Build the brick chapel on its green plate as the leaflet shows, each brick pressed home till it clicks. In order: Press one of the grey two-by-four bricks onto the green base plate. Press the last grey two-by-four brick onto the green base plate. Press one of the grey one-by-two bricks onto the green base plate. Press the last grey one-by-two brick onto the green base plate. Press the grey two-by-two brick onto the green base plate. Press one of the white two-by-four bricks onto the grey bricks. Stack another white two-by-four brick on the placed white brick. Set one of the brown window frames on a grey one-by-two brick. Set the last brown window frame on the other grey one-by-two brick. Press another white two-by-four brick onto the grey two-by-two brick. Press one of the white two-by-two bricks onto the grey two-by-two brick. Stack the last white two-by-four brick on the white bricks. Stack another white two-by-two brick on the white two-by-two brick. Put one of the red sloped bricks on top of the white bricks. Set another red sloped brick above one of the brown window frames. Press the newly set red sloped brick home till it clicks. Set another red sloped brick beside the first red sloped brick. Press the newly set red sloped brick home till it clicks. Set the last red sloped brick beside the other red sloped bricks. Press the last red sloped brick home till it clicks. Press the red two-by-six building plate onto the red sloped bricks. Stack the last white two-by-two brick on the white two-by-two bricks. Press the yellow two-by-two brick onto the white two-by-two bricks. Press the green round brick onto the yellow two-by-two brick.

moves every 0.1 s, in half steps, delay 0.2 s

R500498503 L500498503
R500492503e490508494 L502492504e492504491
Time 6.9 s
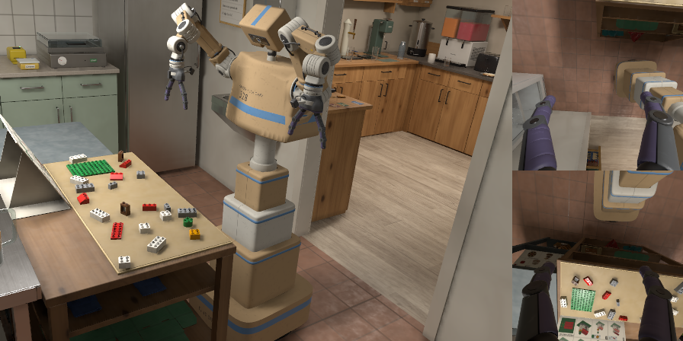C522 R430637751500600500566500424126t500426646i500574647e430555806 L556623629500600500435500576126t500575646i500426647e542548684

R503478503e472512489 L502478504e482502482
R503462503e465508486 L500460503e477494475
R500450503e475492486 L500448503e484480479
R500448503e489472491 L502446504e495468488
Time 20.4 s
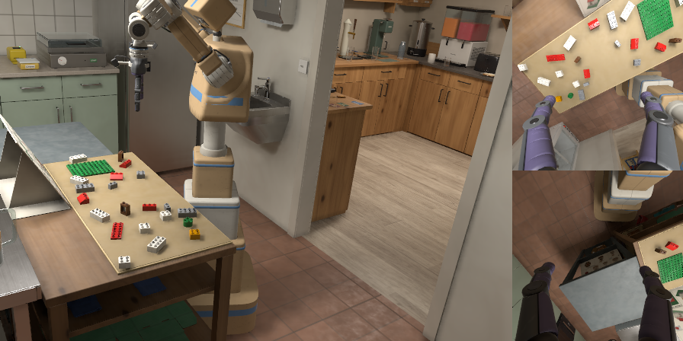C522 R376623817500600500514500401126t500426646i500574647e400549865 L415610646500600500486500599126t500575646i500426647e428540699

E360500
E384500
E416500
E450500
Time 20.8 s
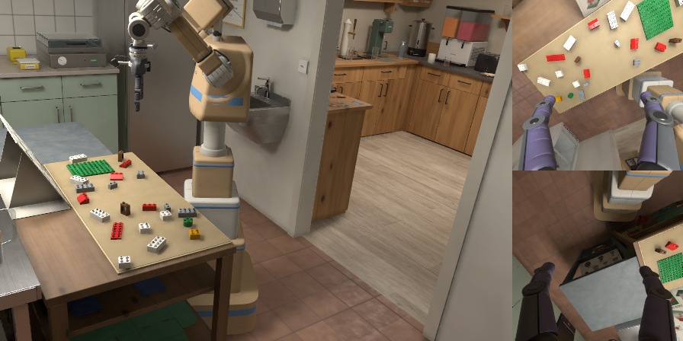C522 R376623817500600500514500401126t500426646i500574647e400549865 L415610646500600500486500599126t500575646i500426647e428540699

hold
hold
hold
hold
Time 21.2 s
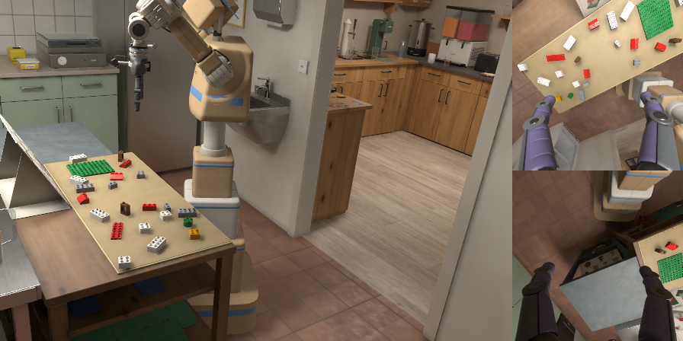C522 R376623817500600500514500401126t500426646i500574647e400549865 L415610646500600500486500599126t500575646i500426647e428540699

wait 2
B500501501
B498504509
B494510522
B490517536
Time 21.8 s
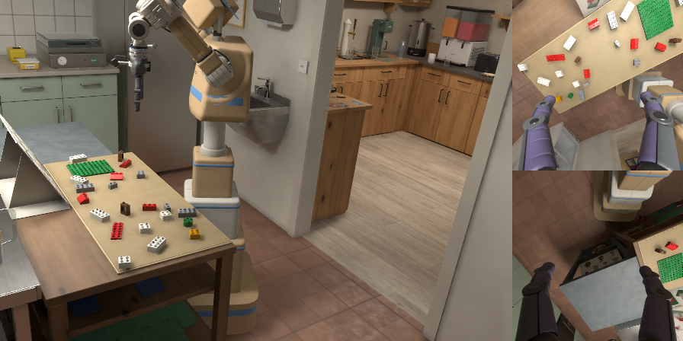C522 R376623817500600500514500401126t500426646i500574647e400549864 L415610646500600500486500599126t500575646i500426647e428540699

B486523550
B482528561
B479532570
B477535576
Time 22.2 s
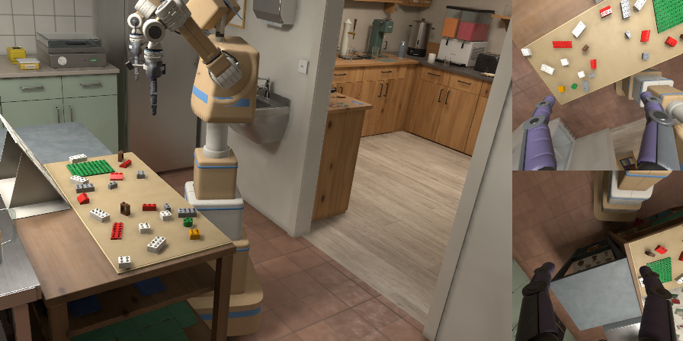C522 R377623802500600500523500403126t500426646i500574647e397549852 L432610636500600500477500597126t500575646i500426647e440540689

B477535578
B478534575
B479532571
B481529563
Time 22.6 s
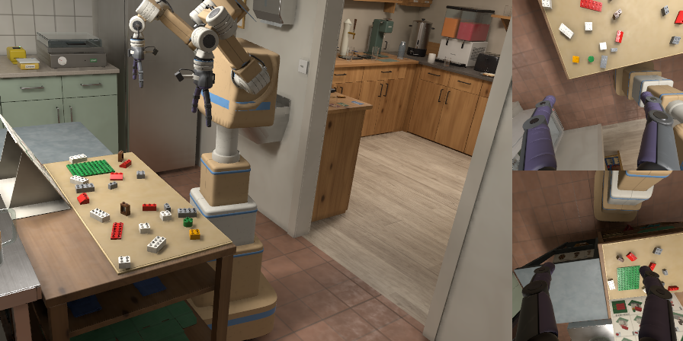C522 R387623770500600500543500410126t500426646i500574647e395549823 L475610619500600500457500590126t500575646i500426647e471540673

B485524552
B489519539
B493512524
B498505511
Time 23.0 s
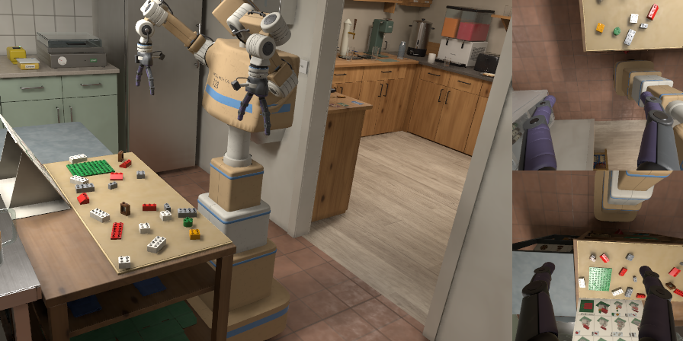C522 R400623744500600500559500419126t500426646i500574647e398549798 L514610612500600500441500581126t500575646i500426647e500540665

B502505511
B505511522
B507518537
B510524551
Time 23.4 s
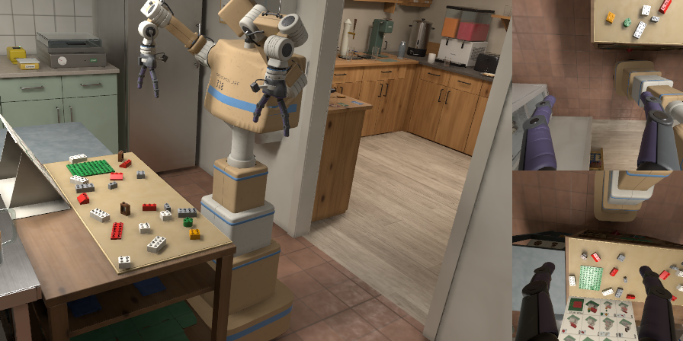C522 R403623737500600500563500422126t500426646i500574647e400550790 L525610611500600500437500578126t500575646i500426647e508540663

B512530561
B513535570
B513536574
B514537576
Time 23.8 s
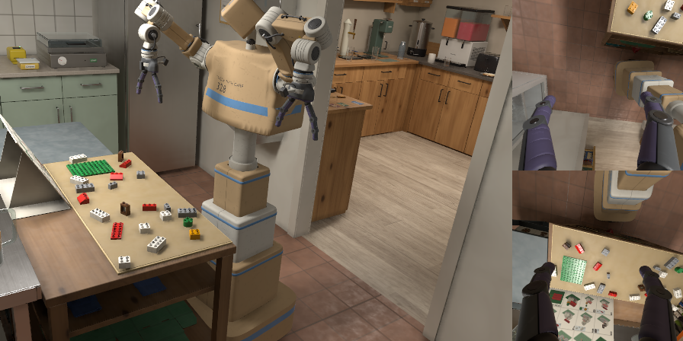C522 R411623713500600500573500432126t500426646i500574647e400549765 L548610605500600500427500568126t500575646i500426647e525540654

B513537576
B512534570
B511531563
B510525551
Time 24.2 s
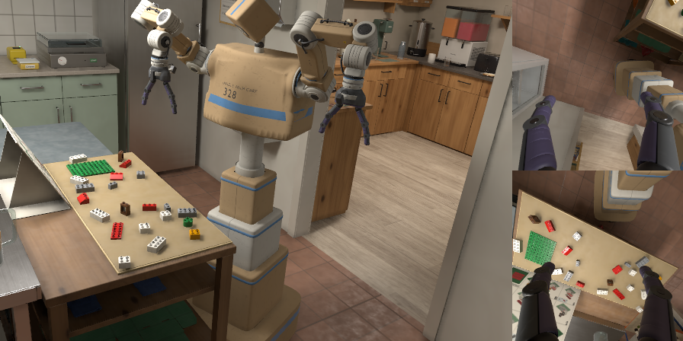C522 R428623679500600500586500449126t500426646i500574647e405549728 L585610603500600500414500551126t500575646i500426647e552540646

B508519539
B505511524
hold
hold
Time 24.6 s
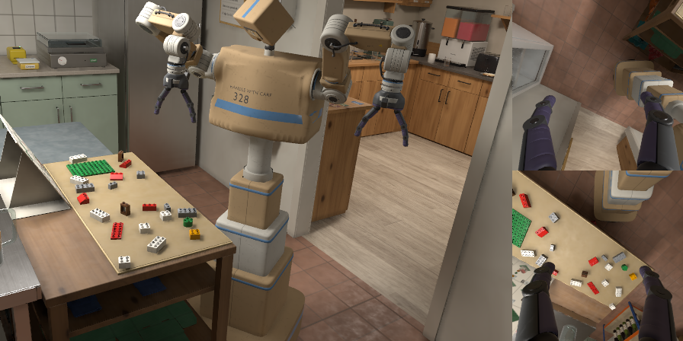C522 R444623658500600500593500463126t500426646i500574647e414549703 L612610606500600500407500538126t500575646i500426647e571540644

hold
hold
hold
R505510496500504500500t500508500i500492500e505500494
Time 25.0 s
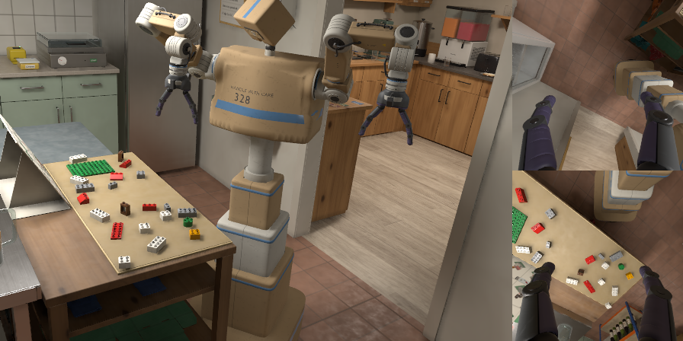C522 R445623656500600500593500464126t500426646i500574647e415549700 L613610607500600500407500536126t500575646i500426647e574540644

R506524492500508500500t500512500i500488500e510500489
R511542483500514500500t500511500i500489500e517504480 L497496505
R516558474498520499500t500509499i500490499e524510472
R518572466498528499500t500507500i500489500e525522461
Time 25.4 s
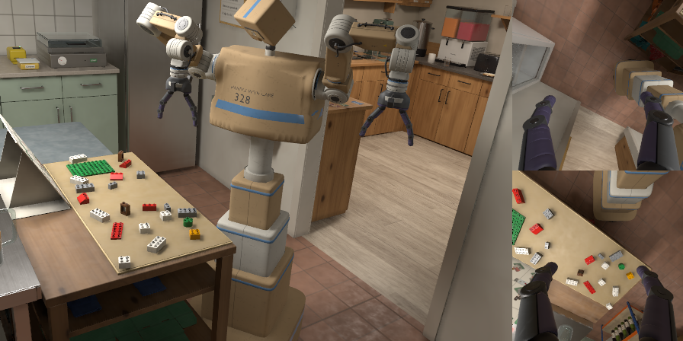C522 R447626654500600500592500462118t500432647i500567647e417549699 L614610607500600500407500536126t500575646i500426647e574540643

R519578463498534499500i500489500e523538451
R521574464498534499500t500506500i500488500
R520572465497536501500t500506500i500489500
R518570469497538501500t500507500i500489500
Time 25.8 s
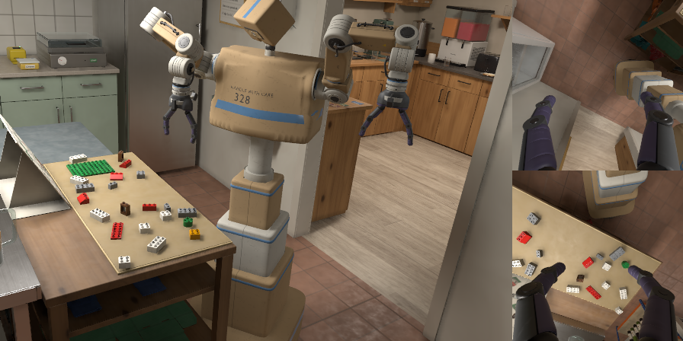C522 R450640648500600501584501445095t500443646i500554647e422553692 L614610607500600500407500536126t500575646i500426647e574540644

R518568471498538499500t500508500i500488500
R518568471498536499500t500508500i500488500
R516566470497536501500t500508500i500488500
R517566468497536501500t500508500i500495500
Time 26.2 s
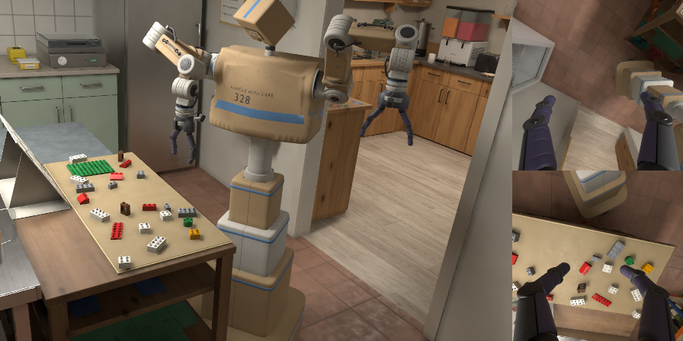C522 R454655640500600501566501425074t500450646i500541647e426564682 L614610607500600500407500536126t500575646i500426647e574540644

R519570467498536499500t500508500i500495500
R519576467498536499500t500511500
R518578466497534501500t500503500i500492499
R515574472497528501500t500513497i500478493
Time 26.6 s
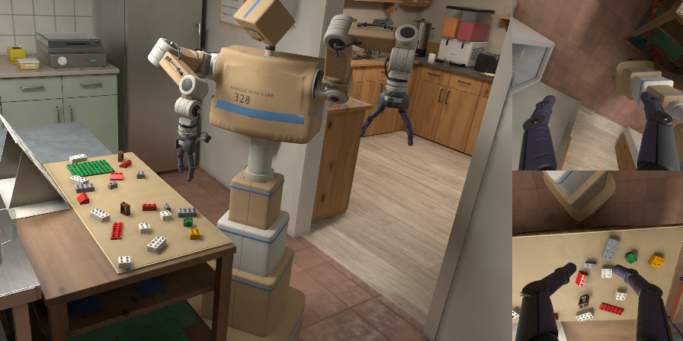C522 R458669633500600501545501411055t500460646i500532647e432577675 L614610607500600500407500536126t500575646i500426647e574540644

R513564480497520501500t500504499i500495499
R508546489497512501500t500503500i500506501
R502530496497506501500
R499514502t500499501
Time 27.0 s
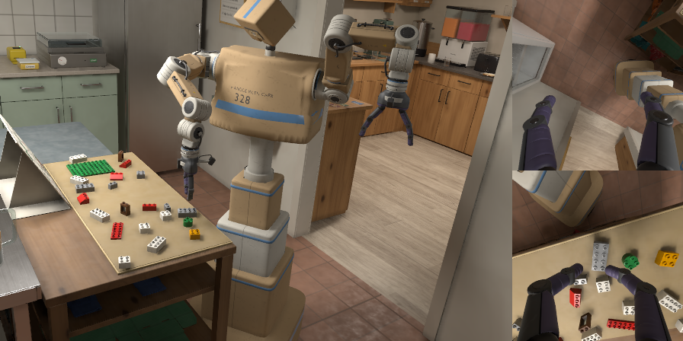C522 R462685627500600501526501404028t500472645i500517643e441590671 L614610607500600500407500536126t500575646i500426647e573540644

R500504504498500499500
Ri500501500
hold
hold
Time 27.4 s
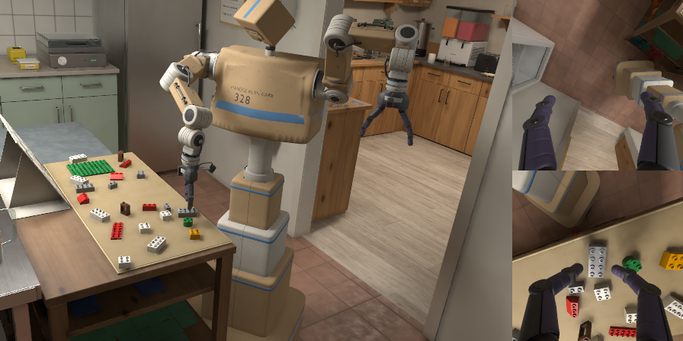C522 R462690626500600500524500403043t500470646i500529647e442594670 L614610607500600500407500536126t500575646i500426647e573540644

hold
R498496504
R498494504
hold
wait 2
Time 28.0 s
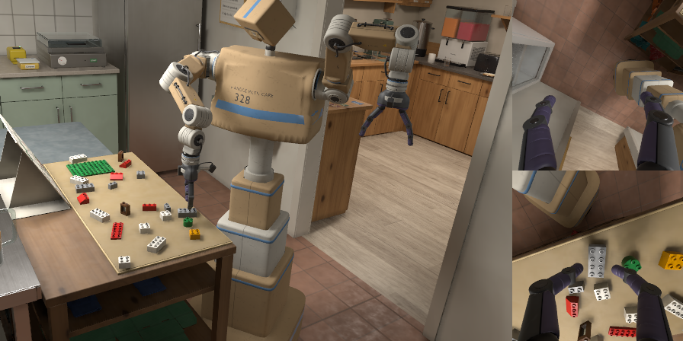C522 R462689626500600500524500403043t500470646i500529647e442594670 L614610607500600500407500536126t500575646i500426647e574540644

R495510506500502500500
R490522506
R491528504
R495528504
R500520504
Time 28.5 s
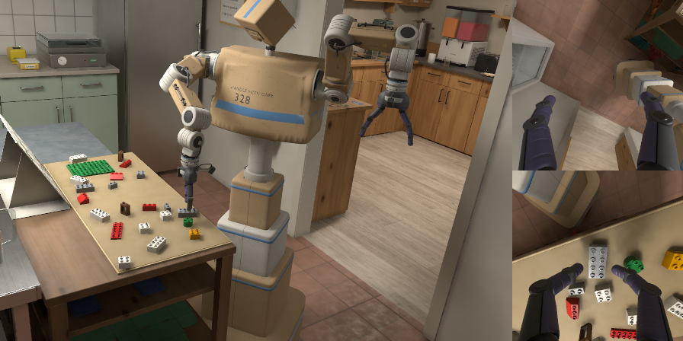C522 R461692626500600500523500403043t500470646i500529647e442595670 L614610607500600500407500536126t500575646i500426647e574540644

R500510504498500499500
hold
hold
hold
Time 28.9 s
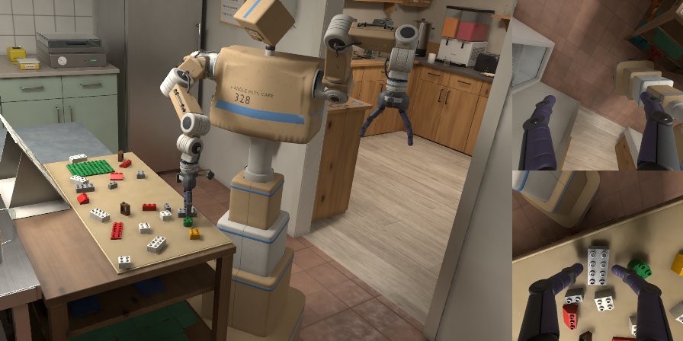C522 R461696626500600500523500403043t500470646i500529647e443599670 L614610607500600500407500536126t500575646i500426647e574540644

Rt500505500i500495500
hold
R500498504t500505500i500495500
Rt500505500i500495500
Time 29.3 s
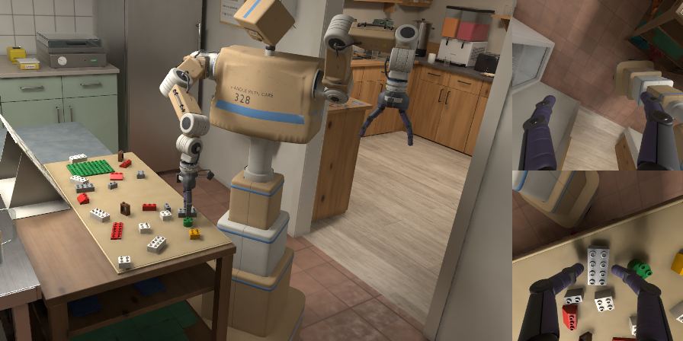C522 R461696626500600500523500403039t500472646i500528647e442599670 L614610607500600500407500536126t500575646i500426647e574540644

Rt500505500i500495500
Rt500505500i500495500
Rt500505499i500492498
Rt500517493i500475489
Rt500528486i500460478
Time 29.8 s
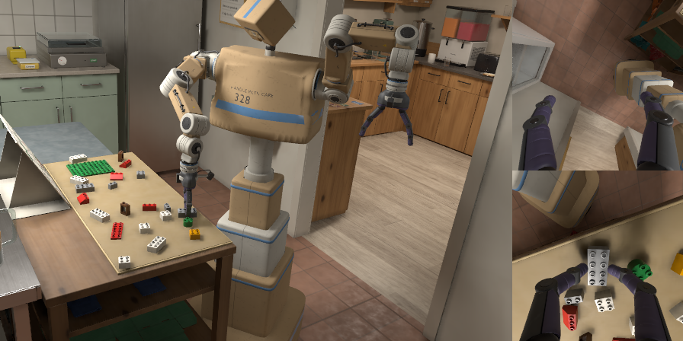C522 R461697626500600500523500403029t500477646i500523647e442599670 L614610607500600500407500536126t500575646i500426647e574540644

Rt500532483i500456473
hold
R498498504i500456474
hold
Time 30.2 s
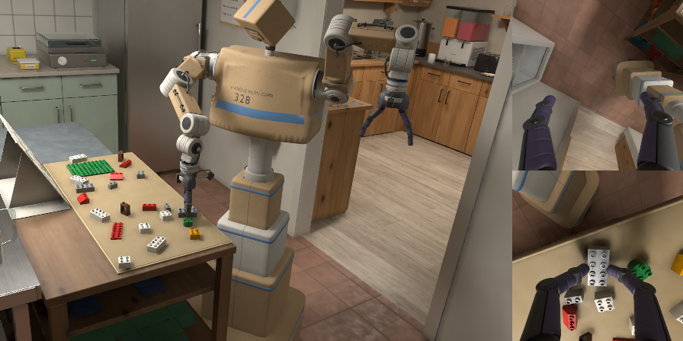C522 R461697626500600500523500403024t500480645i500521646e442599670 L614610607500600500407500536126t500575646i500426647e574540644

hold
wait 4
R498492504
R497478505500502500500
R487462516500506500500
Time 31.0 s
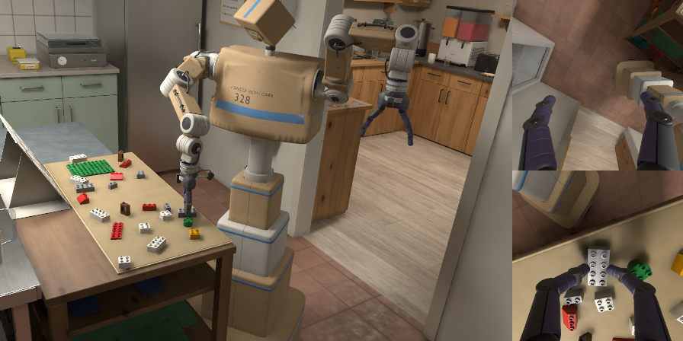C522 R461697626500600500523500403024t500480645i500521646e443599670 L614610607500600500407500536126t500575646i500426647e573540644

R470452532500510500500
R446456551500514500500e421458522
R429472567500518500500e407468535
R417486576501524498500e401480547
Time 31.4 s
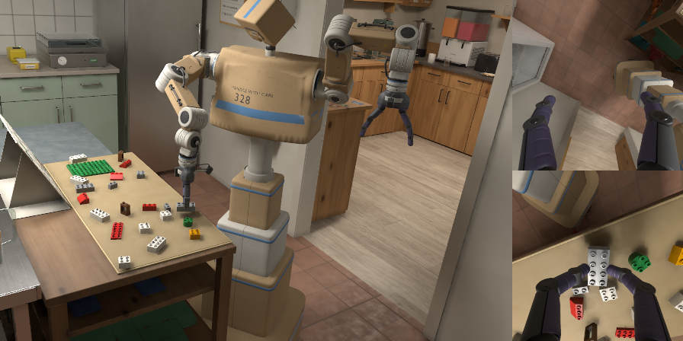C522 R458690628500600500519500402024t500480645i500521646e436594672 L614610607500600500407500536126t500575646i500426647e573540644

R416496578501526498500
R416498578503528499500
R416498578502532501500
R417498576502532501500
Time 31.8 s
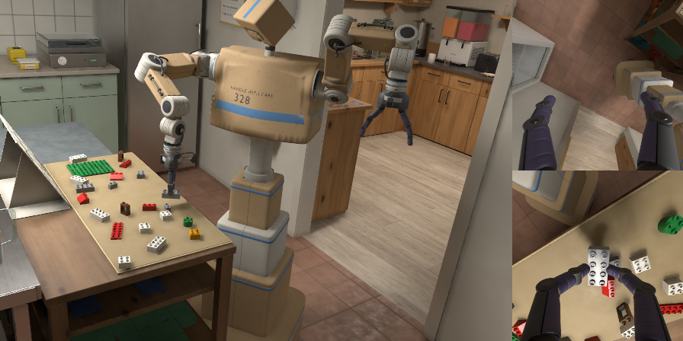C522 R442687642500600499504499400024t500480645i500521646e416589681 L614610607500600500407500536126t500575646i500426647e574540644

R416498578502534501500
R414498579501534498500e437496582
R415500580501536498500
R416500578500536500500
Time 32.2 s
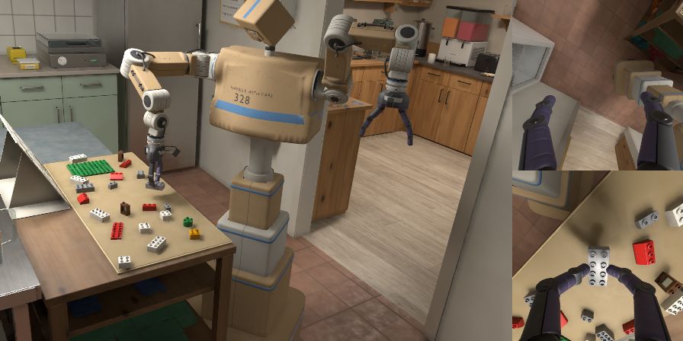C522 R425687658500600499481499402024t500480645i500521646e399589696 L614610607500600500407500536126t500575646i500426647e574540644

R417498576502536501500
R417498576502534501500
R420498575502534501500
R420498575500532500500
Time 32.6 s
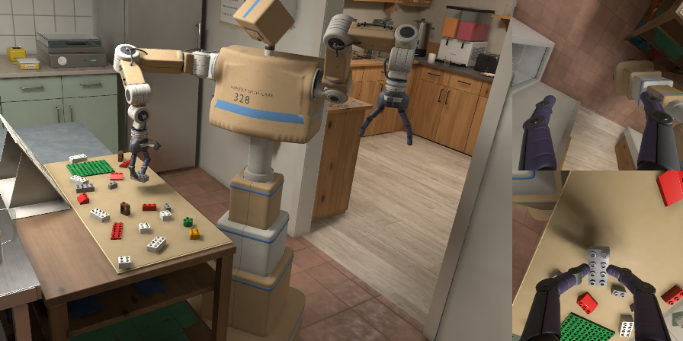C522 R407687674500600499456499410024t500480645i500521646e388589716 L613610607500600500407500536126t500575646i500426647e574540643

R417498576500534500500
R416498578502532501500
R416498578501530503500
R419498577501526503500
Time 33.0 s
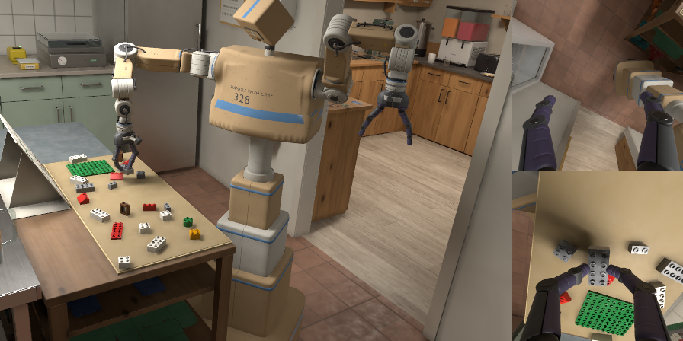C522 R390687689501600499436500423024t500480645i500521646e384591736 L613610607500600500407500536126t500575646i500426647e574540643

R422500572499524502500
R426502568502520501500
R440508559502516501500
R457514543502510501500
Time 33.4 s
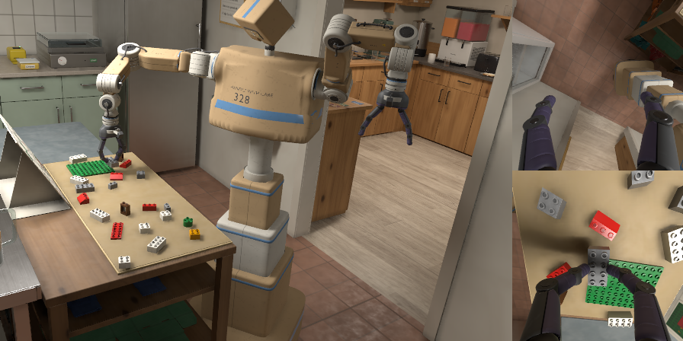C522 R373688705500600499422500437024t500480645i500521646e384594751 L613610607500600500407500536126t500575646i500426647e574540643

R475520525501506503500
R490516511
hold
hold
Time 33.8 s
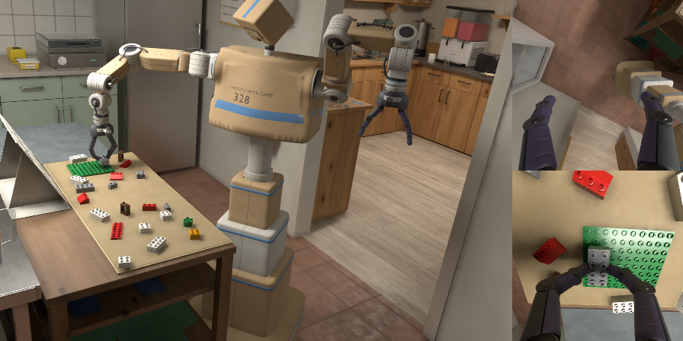C522 R363691714501600500417501444024t500480645i500521646e384595755 L613610607500600500407500536126t500575646i500426647e574540643

hold
hold
hold
R505498498
R506498497
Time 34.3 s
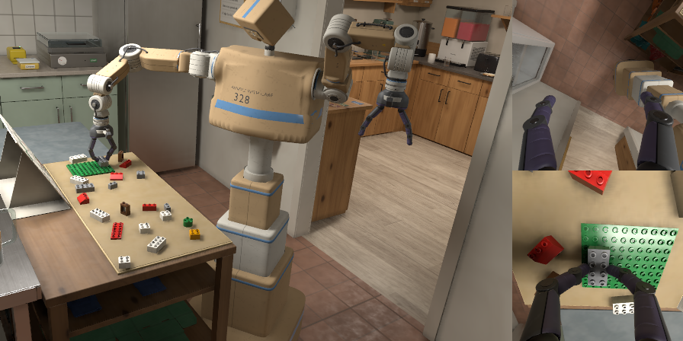C522 R362692714500600500417500444024t500480645i500521646e384595755 L613610607500600500407500536126t500575646i500426647e574540643

hold
hold
hold
R502502501502502496500
R500508500505502491500
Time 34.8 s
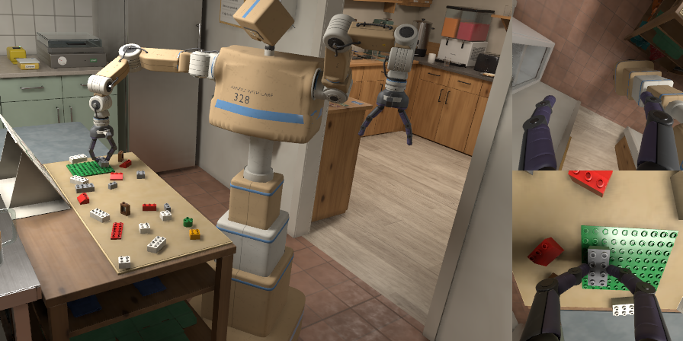C522 R363693713500600500417500444024t500480645i500521646e384595754 L613610607500600500407500536126t500575646i500426647e574540643

R500508500504502493500
hold
R504500502
hold
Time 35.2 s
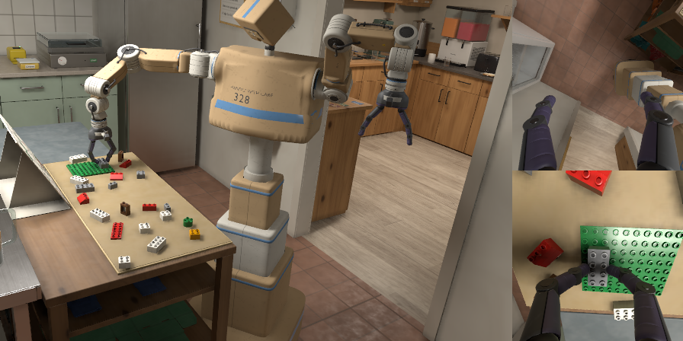C522 R362694713504600502416505445024t500480645i500521646e384595751 L613610607500600500407500536126t500575646i500426647e574540643

hold
hold
R501496503
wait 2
R501498503
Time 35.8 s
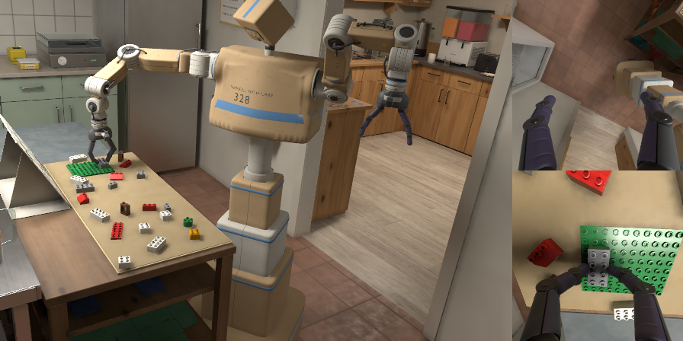C522 R362694713504600502416505445024t500480645i500521646e384595751 L613610607500600500407500536126t500575646i500426647e574540643

R503502504497498505500
R503506504495498509500
R503508504496500507500
R503510504
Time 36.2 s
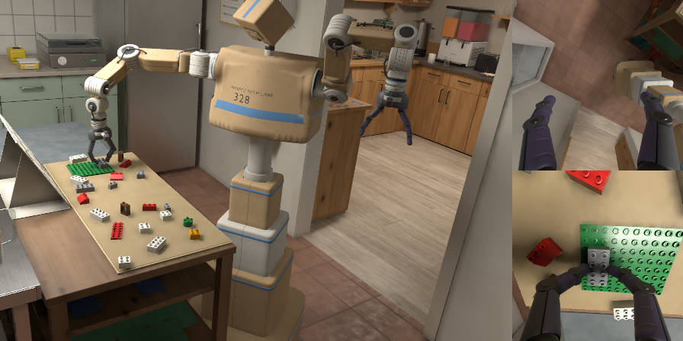C522 R362694713503600502417503445024t500480645i500521646e384596751 L613610607500600500407500536126t500575646i500426647e574540643

R501514503
R501516503
R501518503
R502520505
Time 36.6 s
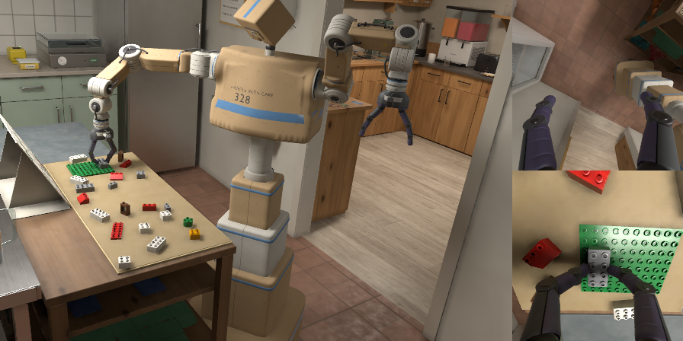C522 R362695713500600500417500445024t500481645i500521646e384596753 L614610607500600500407500536126t500575646i500426647e574540643

hold
hold
hold
R501506503t500516494i500475490
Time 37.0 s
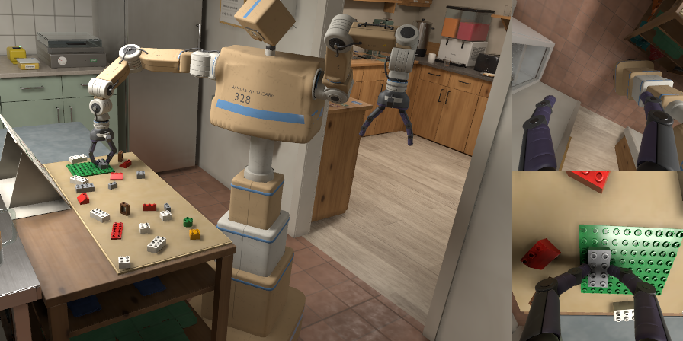C522 R362696714499600500417499445024t500481644i500522645e384596753 L614610607500600500407500536126t500575646i500426647e574540643

R501498503t500501500i500499501
R499496502t500498500i500502500
R501494503t500496500i500503500
R502484501t500494500i500506500
R502472496498498499500t500493501i500506501
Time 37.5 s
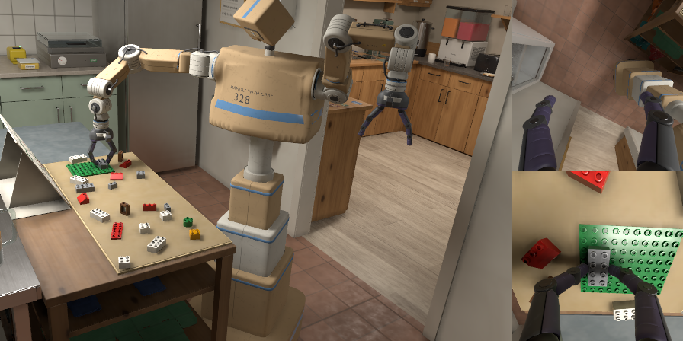C522 R362695714500600500417500445029t500478645i500523646e384596753 L613610607500600500407500536126t500575646i500426647e574540643

R502462479498484499500
R500460457500468500500
R498466436502448501500
R496476426502436501500
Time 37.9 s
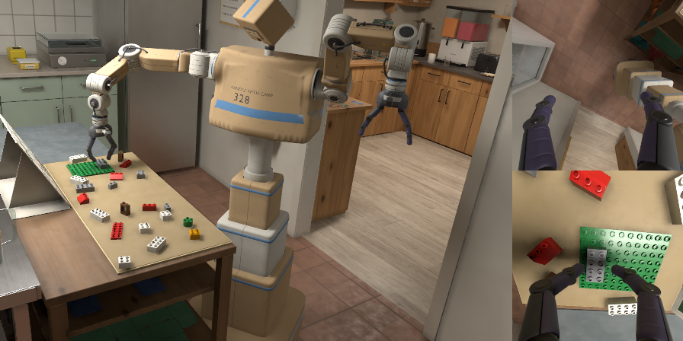C522 R362690711500600499421500439041t500471646i500529647e384595754 L613610607500600500407500536126t500575646i500426647e574540643

R498482422500426500500
R498484427500426500500
R497486433499428502500
R496486430499426502500
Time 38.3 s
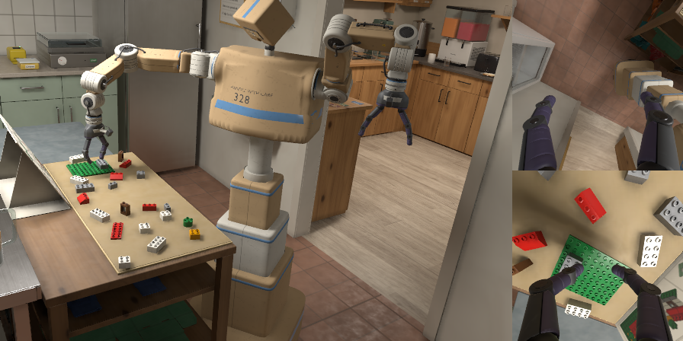C522 R361686695501600500457500410042t500471646i500530647e383593740 L613610607500600500407500536126t500575646i500426647e574540643

R498488431500428500500e516488414
R498488427500430500500
R496490430499442502500
R498496440499454502500
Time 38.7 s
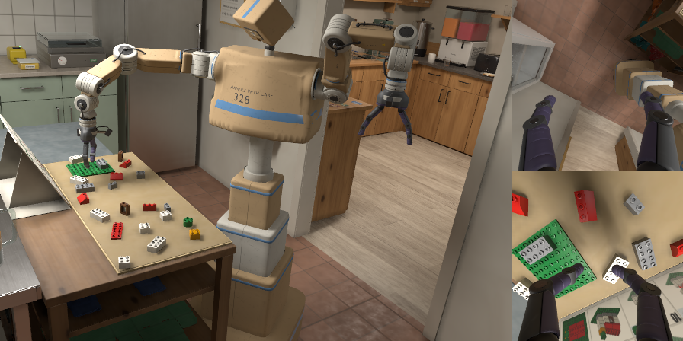C522 R360684681501600500507500400042t500471646i500530647e385591724 L613610607500600500407500536126t500575646i500426647e574540644

R499504459499468502500
R501510476500480500500
R503506490
R503500499499498502500
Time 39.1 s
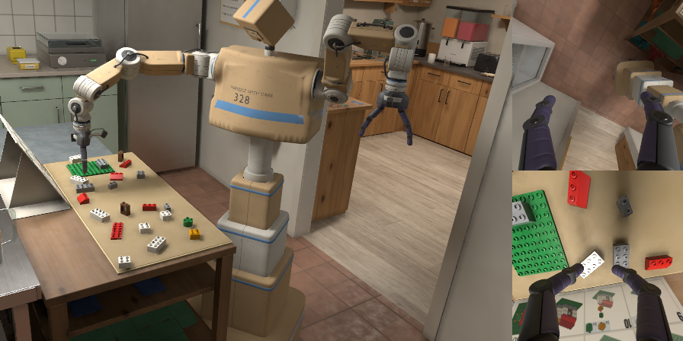C522 R359684669500600500537500407042t500471646i500530647e391592709 L613610607500600500407500536126t500575646i500426647e574540644

hold
hold
hold
hold
